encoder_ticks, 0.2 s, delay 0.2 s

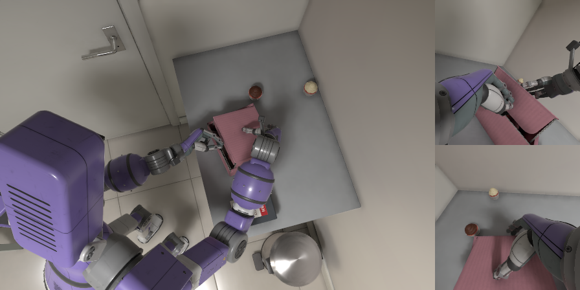R joints 50 15 -20 83 25 -81 76, 591 -113 122, 6 64 -77, 68 -59 -44, 90, tips 15 -5 124, 24 99 125, 7 100 125, -10 41 66. L joints 12 9 -32 108 -20 -30 99, 464 -42 123, 46 -79 -41, -87 -48 -5, 0, tips 15 -41 124, 23 -50 124, 6 -49 125, -10 -41 61. Torso joints 500. Base. Camera 230 -224 1250, 20 16 -97, 63 -78 0
2618,2214,1819,2992,2327,1123,2918,90,15,-5,124,24,99,125,7,100,125,-10,41,66,2189,2149,1681,3280,1820,1706,3173,0,15,-41,124,23,-50,124,6,-49,125,-10,-41,61,500,0,0,2048

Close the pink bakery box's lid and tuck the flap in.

2600,2217,1813,3015,2308,1140,2924,91,12,-7,124,24,99,125,6,98,125,-10,41,65,2181,2147,1685,3272,1814,1721,3175,0,15,-44,123,23,-50,124,6,-48,124,-10,-41,60,500,0,0,2048
